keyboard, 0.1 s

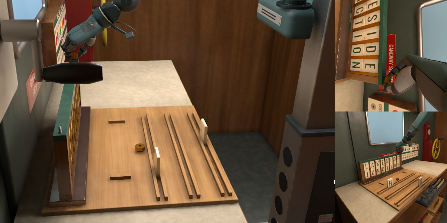R -273 389 1190, -42 79 44, -73 -2 -68, 12, tips 16 26 125, 15 64 126, 6 44 74. Base. Camera 597, 1 43 90, 100 -3 0

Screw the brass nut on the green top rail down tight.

> w1 k7 e9 l4 x12 thumb 0 4 -2 index 0 -5 -2
